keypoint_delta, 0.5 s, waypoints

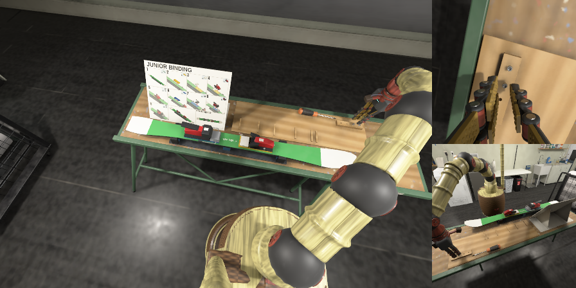R 728 796 550, -1 100 1, 11 1 -99, 17. Base. Camera 868, 0 89 46, 100 0 0

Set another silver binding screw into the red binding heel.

R507506501500500497500499497 B500500500
